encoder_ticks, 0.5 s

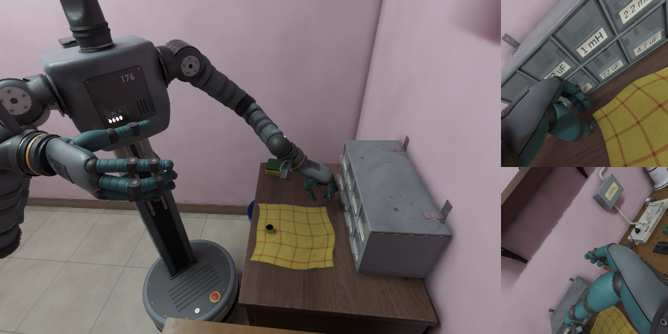R joints 28 33 -8 139 -124 64 -80, 416 -34 444, 14 98 -10, 98 -15 -10, 96, tips 15 -12 123, 21 106 124, 4 106 125, -13 107 122, -28 104 102. L joints -7 45 -9 106 2 -71 70, 406 387 50, 8 8 -99, -70 -70 -11, 21, tips 15 -29 124, 24 -65 125, 6 -65 126, -10 -40 66, -22 -39 60. Torso joints 746. Camera 764 -106 642, -65 44 -61, 61 79 -8
2370,2428,1957,3625,640,2777,1136,96,15,-12,123,21,106,124,4,106,125,-13,107,122,-28,104,102,1973,2559,1945,3259,2073,1239,2848,21,15,-29,124,24,-65,125,6,-65,126,-10,-40,66,-22,-39,60,746

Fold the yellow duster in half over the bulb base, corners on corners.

2370,2428,1957,3626,640,2778,1137,96,15,-12,123,21,106,124,4,106,125,-13,107,122,-28,104,102,2064,2496,1927,3150,2103,1182,2853,21,15,-29,124,23,-64,125,6,-65,126,-10,-41,66,-21,-39,60,746
